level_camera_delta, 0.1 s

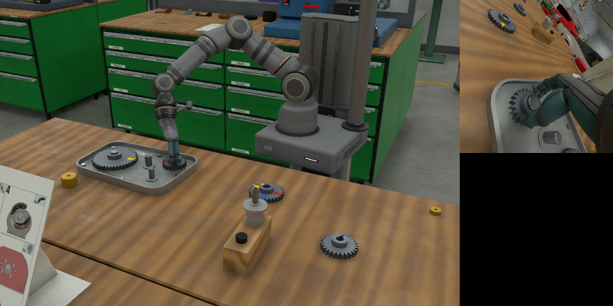R -171 625 1269, 1 100 0, 18 -1 -98, 50, tips 13 8 105, 18 71 105, 3 70 105. Base. Camera 669, 0 43 90, 100 1 0

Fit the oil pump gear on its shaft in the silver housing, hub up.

R500485499500500500499t500500500i500500500m500500500 B500500500
